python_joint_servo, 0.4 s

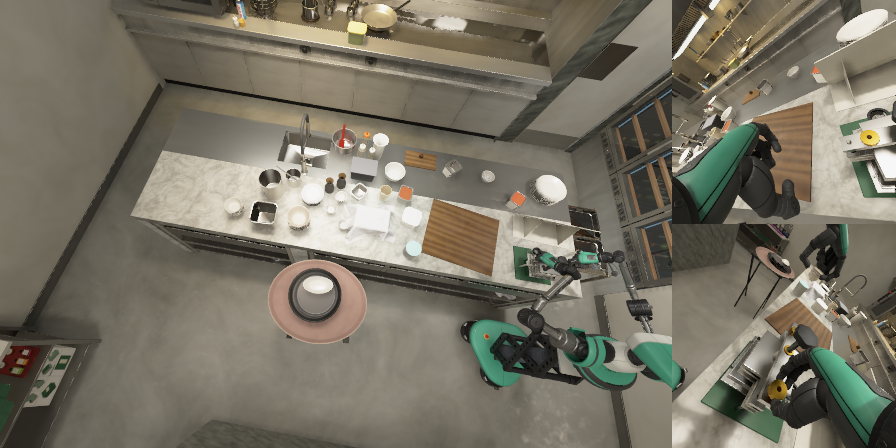R joints 76 5 -49 60 82 -87 -44, 534 70 238, 0 2 -100, -1 100 2, 22, tips 16 27 124, 23 67 125, 6 62 125, -10 43 56, -22 42 51. L joints 119 76 -94 112 73 -89 56, 465 358 330, 0 1 -100, -92 -39 0, 26, tips 16 -18 106, 17 -76 107, 6 -43 74, -10 -40 66, -21 -39 59. Torso joints 375. Base. Camera -174 1575 1925, 37 2 -93, 18 -98 5
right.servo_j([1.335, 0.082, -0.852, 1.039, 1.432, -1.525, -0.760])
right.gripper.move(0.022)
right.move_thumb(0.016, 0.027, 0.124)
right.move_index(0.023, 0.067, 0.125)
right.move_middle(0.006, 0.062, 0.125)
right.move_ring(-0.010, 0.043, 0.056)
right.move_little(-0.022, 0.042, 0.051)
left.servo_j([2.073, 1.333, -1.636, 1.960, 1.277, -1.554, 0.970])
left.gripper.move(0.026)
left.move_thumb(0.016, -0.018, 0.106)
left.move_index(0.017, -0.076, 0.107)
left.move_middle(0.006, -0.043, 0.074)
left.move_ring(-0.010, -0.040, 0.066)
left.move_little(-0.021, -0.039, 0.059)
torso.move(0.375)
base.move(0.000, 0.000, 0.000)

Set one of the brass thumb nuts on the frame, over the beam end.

right.gripper.move(0.032)
right.move_thumb(0.015, 0.021, 0.124)
right.move_index(0.024, 0.073, 0.125)
right.move_middle(0.006, 0.068, 0.125)
left.move_index(0.016, -0.076, 0.108)
left.move_ring(-0.010, -0.040, 0.065)
left.move_little(-0.021, -0.039, 0.058)
